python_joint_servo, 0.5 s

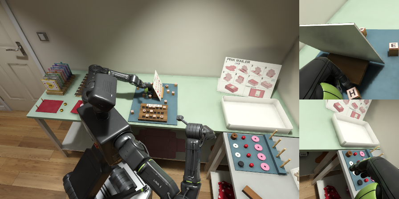R joints 31 83 10 125 87 -97 34, 360 -374 291, 0 0 -100, 100 0 0, 96, tips 15 -12 123, 21 106 124, 4 106 125, -13 107 122, -28 104 102. L joints 85 63 -103 106 58 -41 64, 522 253 41, 0 -26 -97, -100 -2 0, 7, tips 15 -31 124, 16 -61 125, 6 -44 72, -10 -40 64, -21 -39 57. Torso joints 348. Base. Camera -138 -607 1107, 42 55 -72, 78 -62 -2
right.servo_j([0.549, 1.451, 0.169, 2.181, 1.515, -1.698, 0.592])
right.gripper.move(0.096)
right.move_thumb(0.015, -0.012, 0.123)
right.move_index(0.021, 0.106, 0.124)
right.move_middle(0.004, 0.106, 0.125)
right.move_ring(-0.013, 0.107, 0.122)
right.move_little(-0.028, 0.104, 0.102)
left.servo_j([1.486, 1.108, -1.790, 1.846, 1.011, -0.709, 1.115])
left.gripper.move(0.007)
left.move_thumb(0.015, -0.031, 0.124)
left.move_index(0.016, -0.061, 0.125)
left.move_middle(0.006, -0.044, 0.072)
left.move_ring(-0.010, -0.040, 0.064)
left.move_little(-0.021, -0.039, 0.057)
torso.move(0.348)
base.move(0.000, 0.000, 0.000)

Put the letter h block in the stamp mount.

right.servo_j([0.549, 1.452, 0.168, 2.181, 1.515, -1.697, 0.592])
left.servo_j([1.591, 1.199, -1.756, 1.910, 1.315, -0.748, 0.714])
left.gripper.move(0.000)
left.move_thumb(0.016, -0.046, 0.120)
left.move_index(0.017, -0.047, 0.121)
left.move_middle(0.006, -0.044, 0.067)
left.move_ring(-0.010, -0.040, 0.058)
left.move_little(-0.021, -0.039, 0.053)
